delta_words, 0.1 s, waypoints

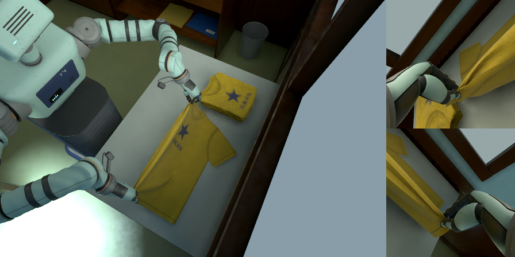R -202 768 105, 0 100 0, 88 0 -47, 1, tips 13 28 105, 18 42 105, 3 42 105. L 3 768 485, 0 100 0, -88 0 47, 0, tips 13 -28 105, 18 -41 105, 4 -41 106. Base. Camera 912, 1 91 42, 100 -1 0

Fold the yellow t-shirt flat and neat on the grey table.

R left 5 down 15 away 5 tipaway 0 close 1t507546470i495470480m502485490 L left 5 down 15 away 5 tipaway 0t507455472i496529481m501515490 B500500500
